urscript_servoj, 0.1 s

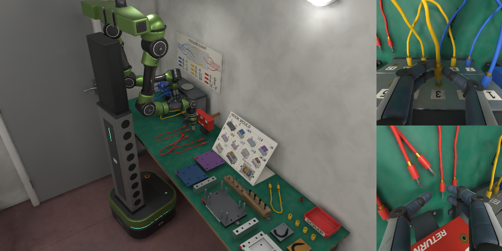R joints 8 -20 102 -12 -79 -84, 343 -216 892, 16 45 -88, 15 87 48, 28, tips 0 -23 146, 12 22 147, -12 22 146. L joints -34 3 96 -40 -108 -79, 437 60 991, 4 -1 -100, 25 97 0, 8, tips 0 12 144, 12 -13 147, -12 -14 147. Torso joints 832. Base. Camera -859 -1530 2150, 55 61 -57, 74 -68 -1
servoj([0.1478, -0.3492, 1.7747, -0.2085, -1.3766, -1.4639]) # right
rq_move(198) # right
set_thumb([0.000, -0.023, 0.146]) # right
set_index([0.012, 0.022, 0.147]) # right
set_middle([-0.012, 0.022, 0.146]) # right
servoj([-0.6013, 0.0498, 1.6702, -0.6987, -1.8794, -1.3734]) # left
rq_move(238) # left
set_thumb([0.000, 0.012, 0.144]) # left
set_index([0.012, -0.013, 0.147]) # left
set_middle([-0.012, -0.014, 0.147]) # left
set_torso([0.832])
set_base([0.000, 0.000, 0.0000])

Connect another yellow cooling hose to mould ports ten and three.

servoj([0.1475, -0.3467, 1.7718, -0.2086, -1.3772, -1.4637]) # right
set_thumb([0.000, -0.024, 0.145]) # right
set_index([0.012, 0.022, 0.146]) # right
set_middle([-0.012, 0.023, 0.146]) # right
servoj([-0.5922, 0.0703, 1.6468, -0.6983, -1.8702, -1.3777]) # left
rq_move(255) # left
set_thumb([0.000, -0.007, 0.135]) # left
set_index([0.012, 0.005, 0.139]) # left
set_middle([-0.012, 0.002, 0.140]) # left
set_base([0.000, 0.000, 0.0001])
